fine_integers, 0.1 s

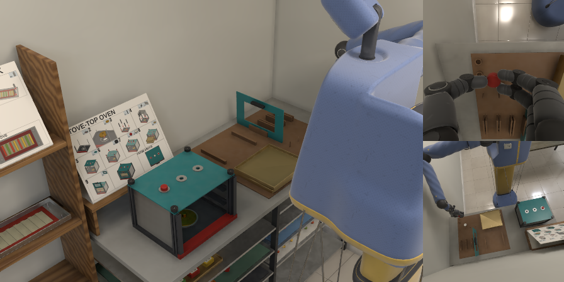R 527 -731 140, 1 0 -100, 8 100 0, 17, tips 0 -22 157, 15 17 160, -15 17 160. Base. Camera -580 1253 1440, 59 -60 -54, -73 -69 -2
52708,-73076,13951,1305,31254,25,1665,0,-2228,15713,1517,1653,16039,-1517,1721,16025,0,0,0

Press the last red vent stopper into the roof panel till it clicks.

54088,-66189,15466,897,31344,134,169,0,-1905,15604,1517,1194,15795,-1517,1241,15786,-8,-6,-7
